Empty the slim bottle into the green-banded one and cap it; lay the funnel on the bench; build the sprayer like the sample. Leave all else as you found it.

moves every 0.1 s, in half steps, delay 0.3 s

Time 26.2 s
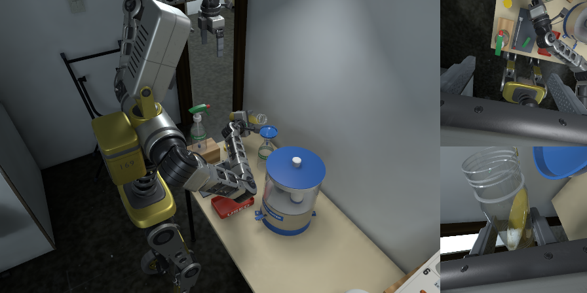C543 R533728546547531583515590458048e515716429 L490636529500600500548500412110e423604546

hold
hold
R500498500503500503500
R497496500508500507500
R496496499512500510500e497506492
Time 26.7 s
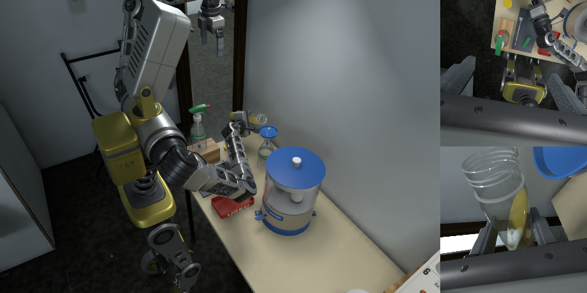C543 R533728546547531583515590458048e515716429 L490636529500600500548500412110e423604546

R496494499515500513500
R496494499512500513500
R498496499511500512500
R500494500509500508500
R500498500506500505500
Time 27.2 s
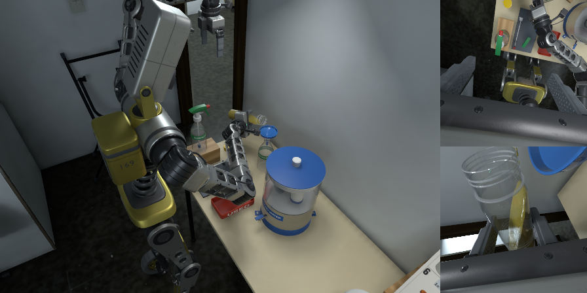C543 R532727546544527585507594467048e514718427 L490636529500600500548500412110e423604546

hold
R500498500503500503500
R500496500
hold
R500496500503500503500
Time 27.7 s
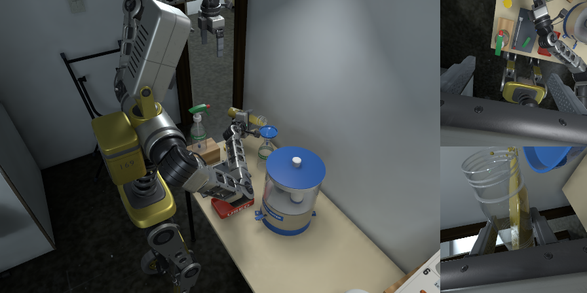C543 R532727546543525587502596472048e513719426 L489636529500600500548500412110e423604546

hold
hold
R497498500503500503500
hold
R500496500503500503500
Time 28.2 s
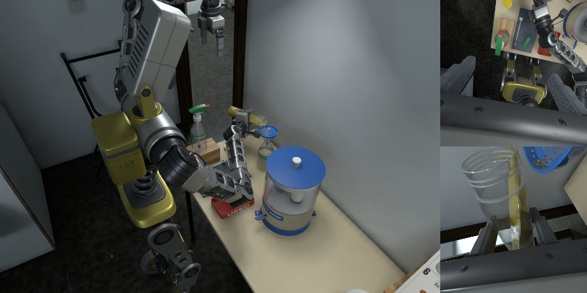C543 R533726546543524587501596473048e512719426 L490636529500600500548500412110e423604546

hold
hold
R498498499503500503500
hold
R500498500
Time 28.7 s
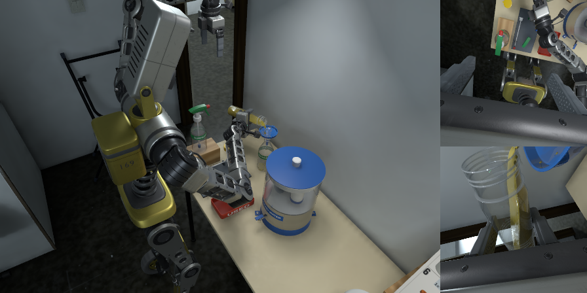C543 R532726546542523588499597475048e512720426 L490636529500600500548500412110e423604546

R502496501502500501500
R500496500503500503500
hold
R498498499503500503500
hold
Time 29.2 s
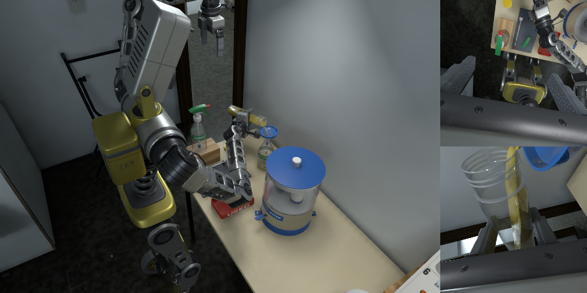C543 R532725546542522588498597476048e512720426 L490636529500600500548500412110e423604546

R500498500
R500496500503500503500
hold
hold
R500498500502500501500
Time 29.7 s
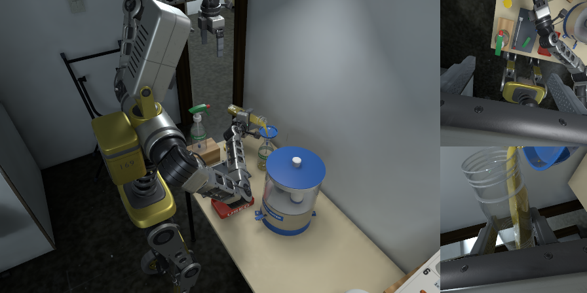C543 R532725546542522588496597478048e511721425 L490636529500600500548500412110e423604546

R500498500502500504500
R500496500
R500496500503500503500
hold
R501498498502500501500
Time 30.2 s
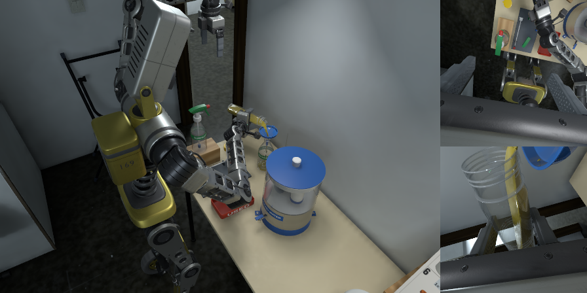C543 R532725546541522589494598479048e511721425 L490636529500600500548500412110e423604546

R500498500502500501500
R500498500503500503500
R498498499
R498496499502500501500
R500498500502500501500
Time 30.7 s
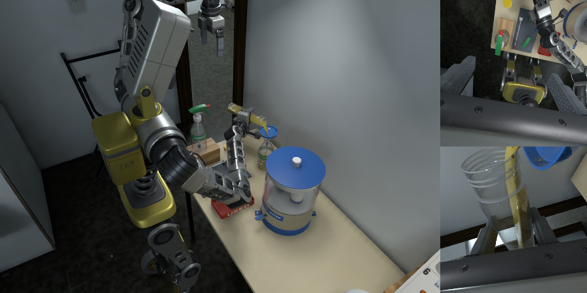C543 R532724546541520589492598481048e511721425 L490636529500600500548500412110e423604546

R500498500503500503500
hold
R498496499503500503500
hold
R500498500502500501500
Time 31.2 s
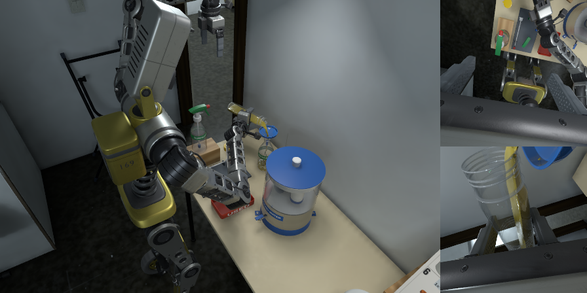C543 R532724546541520589491598483048e510722425 L489636529500600500548500412110e423604546

R502498501502500501500
R500498500503500503500
hold
R500498500
hold
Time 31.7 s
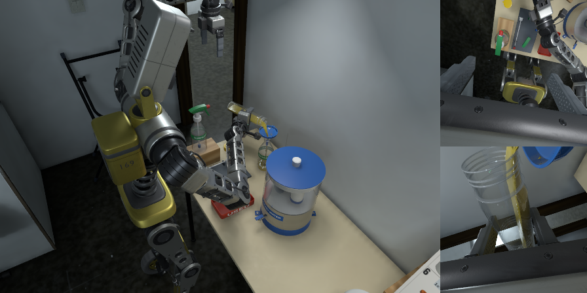C543 R532723546540519590489598484048e510722425 L490636529500600500548500412110e423604546

R500498500
hold
hold
R501500498502500501500
R501498498
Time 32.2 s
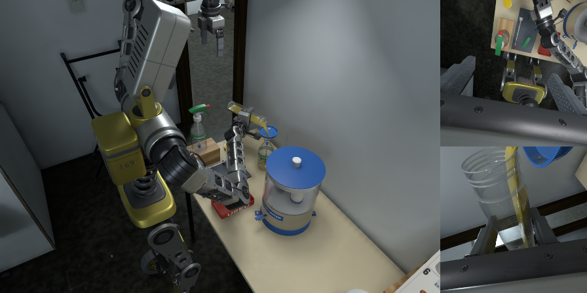C543 R532723546540518590489598485048e510722425 L489636529500600500548500412110e423604546

R500498500502500501500
R500498500502500501500e506496500
R500498500503500503500
hold
R501498498502500501500
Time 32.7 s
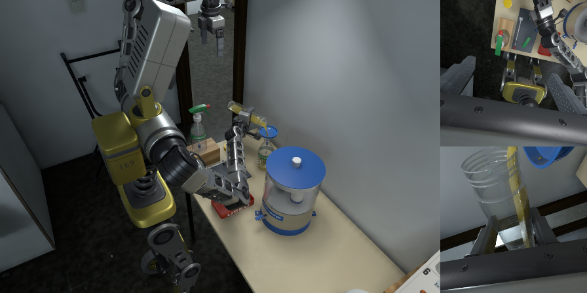C543 R532723546540518590488598486047e510722424 L489636529500600500548500412110e423604546

R501498498502500501500
R500498500
R500498500503500503500
R500496500
R501498498500500503500
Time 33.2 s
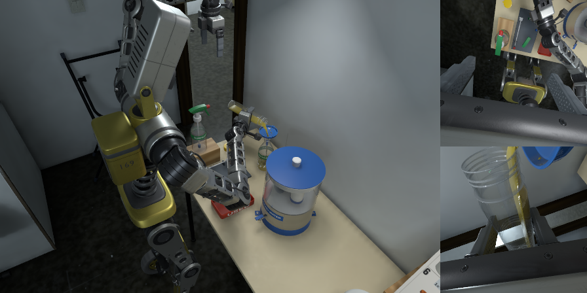C543 R533722545540517590486598487047e510722424 L489636529500600500548500412110e423604546

R501498498500500503500
R500498500502500501500
R500498500502500501500
R500498500503500503500
hold
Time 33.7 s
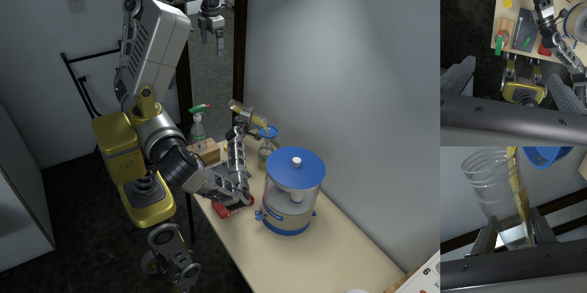C543 R533722545539517590484598489047e510722424 L490636529500600500548500412110e423604546

R500498500502500501500
R500498500502500501500
hold
R501498498502500501500
R501496498503500503500
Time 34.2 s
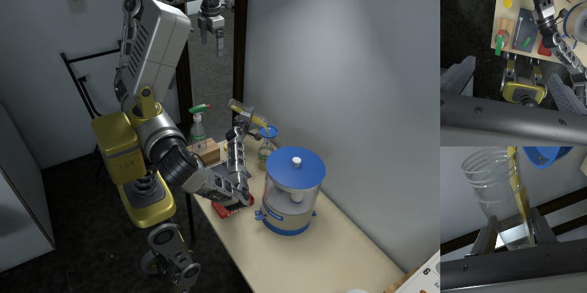C543 R533721545539516591483598490047e509722424 L489636529500600500548500412110e423604546

R501496498503500503500
R500498500503500503500
R501498498503500503500
R501496498502500504500
R501494498502500504500e490508499
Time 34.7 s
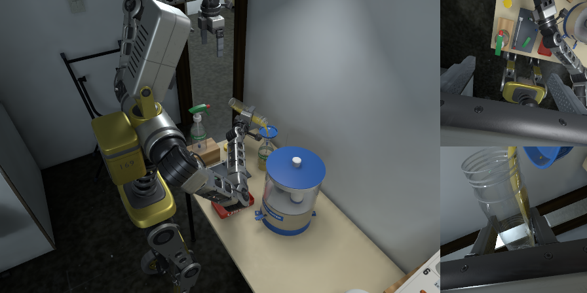C543 R533721545539514591481598493047e509723424 L489636529500600500548500412110e423604546

R501496498505500504500e484510500
R501498498505500504500e489508498
R501496498505500504500
R501496498
R501496498503500503500
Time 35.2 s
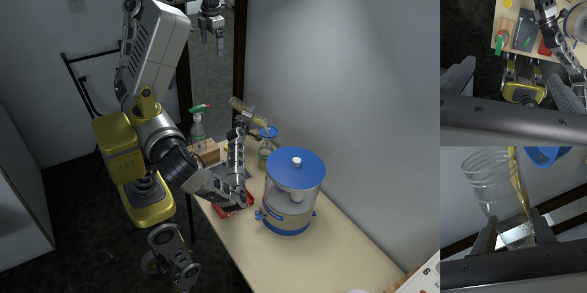C543 R534720545538513591477597495047e507724423 L489636529500600500548500412110e423604546

R501496498505500504500
R501496498505500504500
R501496498503500503500
R503496497505500504500
R504494495505500507500
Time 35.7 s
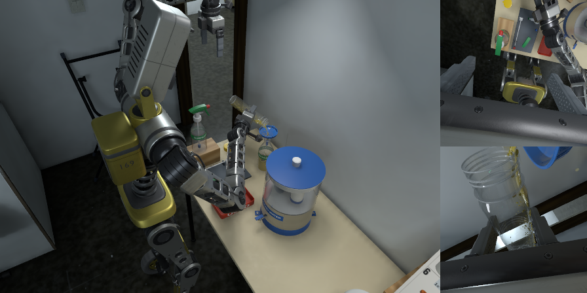C543 R534719544538511592474597499047e506725423 L489636529500600500548500412110e423604546

R504492495506500508500
R504490495509500508500
R504492495511500509500
R505490497509500511500e484508500
R504490495509500511500e484508500
